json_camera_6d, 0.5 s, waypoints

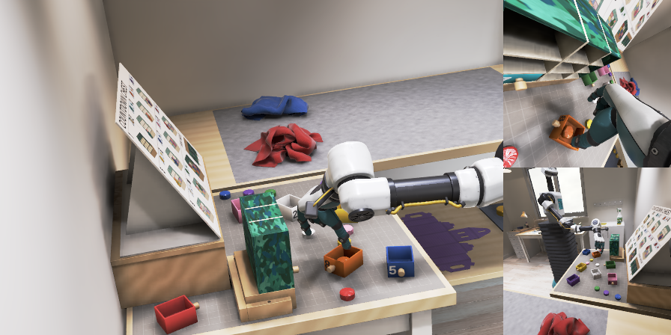R 146 136 1425, 30 78 55, -71 -21 68, 56, tips 15 -2 125, 15 95 126, 7 43 74, -10 40 66, -21 39 60. Base. Camera 772, -11 -91 -40
{"arm": {"position": [0.146, 0.136, 1.425], "rotation": [-0.640, 0.593, -0.489, -0.708, -0.207, 0.676], "gripper": 0.056, "thumb": [0.015, -0.002, 0.125], "index": [0.015, 0.095, 0.126], "middle": [0.007, 0.043, 0.074], "ring": [-0.010, 0.040, 0.066], "little": [-0.021, 0.039, 0.060]}, "base": [0.000, 0.000, 0.000]}

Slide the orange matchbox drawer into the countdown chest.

{"arm": {"position": [0.152, 0.137, 1.404], "rotation": [-0.571, 0.733, -0.370, -0.707, -0.210, 0.676], "gripper": 0.046, "thumb": [0.015, 0.006, 0.125], "index": [0.015, 0.088, 0.126], "middle": [0.006, 0.043, 0.074], "ring": [-0.010, 0.040, 0.065], "little": [-0.021, 0.039, 0.060]}, "base": [0.000, 0.001, 0.000]}
